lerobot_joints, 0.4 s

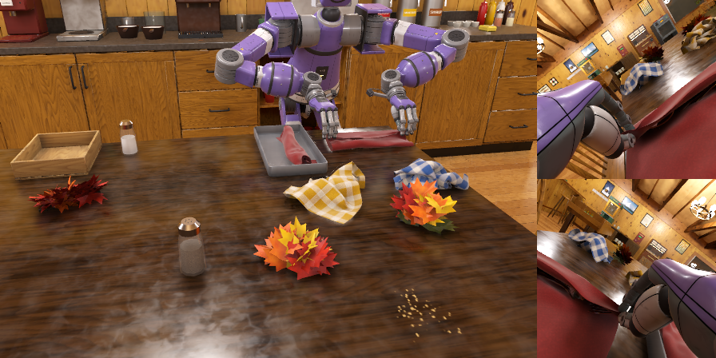R joints 104 50 -99 130 -3 -78 95, 533 -109 790, 47 3 -88, 88 5 47, 0, tips 15 44 122, 20 58 125, 5 56 124, -12 53 122. L joints 117 53 -116 131 -3 -73 105, 529 141 783, 46 -2 -89, -89 5 -46, 0, tips 16 -43 122, 21 -57 125, 4 -57 124, -13 -53 122. Torso joints 293. Base. Camera 1755 -535 1258, -88 16 -44, 18 98 0
{"right_j1.pos": 104.0, "right_j2.pos": 49.6, "right_j3.pos": -99.5, "right_j4.pos": 130.3, "right_j5.pos": -3.3, "right_j6.pos": -77.7, "right_j7.pos": 95.3, "right_grip.pos": 0, "right_thumb_x.pos": 15.2, "right_thumb_y.pos": 44.1, "right_thumb_z.pos": 121.7, "right_index_x.pos": 20.3, "right_index_y.pos": 57.7, "right_index_z.pos": 124.7, "right_middle_x.pos": 4.6, "right_middle_y.pos": 55.5, "right_middle_z.pos": 123.7, "right_ring_x.pos": -12.4, "right_ring_y.pos": 53.2, "right_ring_z.pos": 121.8, "left_j1.pos": 117.4, "left_j2.pos": 53.1, "left_j3.pos": -115.9, "left_j4.pos": 131.1, "left_j5.pos": -3.4, "left_j6.pos": -73.4, "left_j7.pos": 104.7, "left_grip.pos": 0, "left_thumb_x.pos": 15.8, "left_thumb_y.pos": -43.0, "left_thumb_z.pos": 122.1, "left_index_x.pos": 21.1, "left_index_y.pos": -56.7, "left_index_z.pos": 125.0, "left_middle_x.pos": 3.8, "left_middle_y.pos": -56.8, "left_middle_z.pos": 123.7, "left_ring_x.pos": -12.9, "left_ring_y.pos": -53.4, "left_ring_z.pos": 121.6, "t1.pos": 293.3, "forward.pos": 0.0, "left.pos": 0.0, "turn_left.pos": 0.0}

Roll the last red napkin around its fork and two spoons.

{"right_j1.pos": 103.8, "right_j2.pos": 49.5, "right_j3.pos": -99.5, "right_j4.pos": 130.3, "right_j5.pos": -3.5, "right_j6.pos": -77.8, "right_j7.pos": 95.4, "right_grip.pos": 0, "right_thumb_x.pos": 17.3, "right_thumb_y.pos": 57.4, "right_thumb_z.pos": 115.8, "right_index_x.pos": 20.3, "right_index_y.pos": 47.6, "right_index_z.pos": 121.1, "right_middle_x.pos": 4.7, "right_middle_y.pos": 53.0, "right_middle_z.pos": 122.6, "right_ring_x.pos": -12.4, "right_ring_y.pos": 53.1, "right_ring_z.pos": 121.8, "left_j1.pos": 116.8, "left_j2.pos": 53.3, "left_j3.pos": -116.0, "left_j4.pos": 131.2, "left_j5.pos": -4.9, "left_j6.pos": -73.5, "left_j7.pos": 105.3, "left_grip.pos": 0, "left_thumb_x.pos": 16.6, "left_thumb_y.pos": -53.0, "left_thumb_z.pos": 118.0, "left_index_x.pos": 20.4, "left_index_y.pos": -48.9, "left_index_z.pos": 122.6, "left_middle_x.pos": 3.9, "left_middle_y.pos": -56.2, "left_middle_z.pos": 123.8, "left_ring_x.pos": -12.9, "left_ring_y.pos": -53.4, "left_ring_z.pos": 121.6, "t1.pos": 293.2, "forward.pos": 0.1, "left.pos": -0.1, "turn_left.pos": 0.0}
